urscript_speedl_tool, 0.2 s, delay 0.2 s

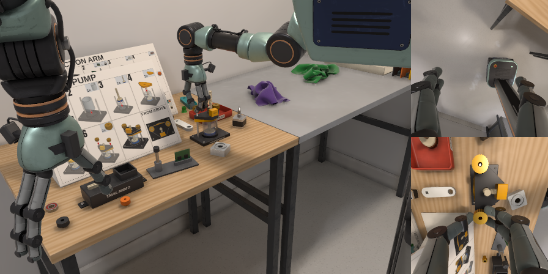R -53 459 1155, 0 100 0, 66 0 -76, 18, tips 0 -18 146, 12 16 147, -12 17 147. L -205 320 420, 0 100 0, 45 0 89, 126, tips 0 75 145, 12 -74 147, -12 -74 147. Base. Camera 586, -2 45 90, 100 5 0

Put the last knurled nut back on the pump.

speedl(in_tool([0.001, 0.003, 0.023, 0.00, 0.00, 0.00]), a=5) # right
rq_move(251) # right
set_thumb([0.000, 0.000, 0.000]) # right
set_index([0.000, 0.000, 0.000]) # right
set_middle([0.000, 0.000, 0.000]) # right
speedl(in_tool([0.000, 0.000, 0.000, 0.00, 0.00, 0.00]), a=5) # left
rq_move(0) # left
set_thumb([0.000, 0.000, 0.000]) # left
set_index([0.000, 0.000, 0.000]) # left
set_middle([0.000, 0.000, 0.000]) # left
set_base([0.000, 0.000, 0.00])
